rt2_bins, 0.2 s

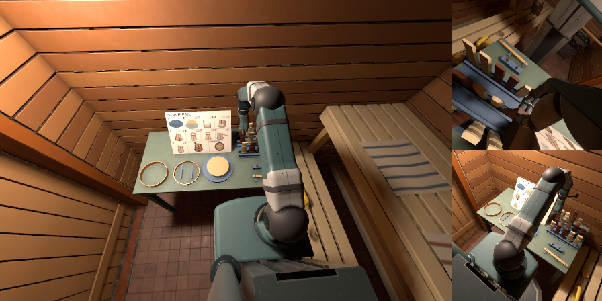R 637 6 996, 36 -8 -93, -93 9 -37, 7, tips 15 34 124, 23 55 125, 7 57 125. Base. Head -4 58. Camera 9 168 1744, 53 -4 -85, -7 -100 0

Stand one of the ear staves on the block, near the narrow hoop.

0 128 128 131 128 128 128 255 128 128 128 128 128 128 128 128 128 128 128 128 128 128
